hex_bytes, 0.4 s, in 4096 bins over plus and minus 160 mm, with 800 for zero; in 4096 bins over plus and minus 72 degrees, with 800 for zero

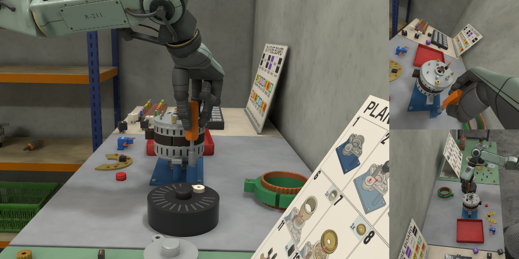R 0 169 747, 0 100 0, 51 0 86, 19, tips 20 37 148, 31 76 150, 8 73 149, -13 51 67. Base. Camera 323, 0 25 97, 100 -2 0

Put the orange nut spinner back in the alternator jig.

8017FF94E800800800F69800800800800800800800800800800800800800800800
